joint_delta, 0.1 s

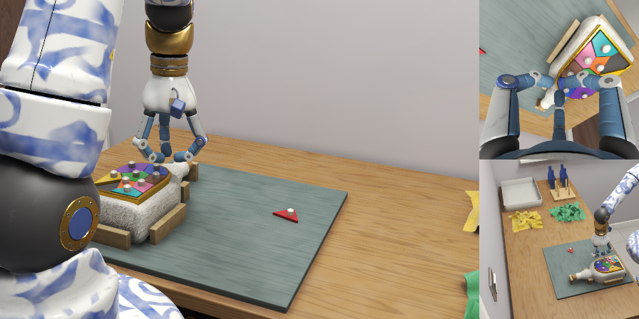R joints -19 20 20 109 -8 53 -78, 398 246 124, -1 0 -100, -51 86 1, 19, tips 0 -18 132, 15 9 132, -15 9 132. Torso joints 477. Base. Camera -115 -420 456, 67 65 -36, 71 -70 5

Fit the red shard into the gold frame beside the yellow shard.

R551540481466485493426501t500500500i500500500m500500500 B500500500
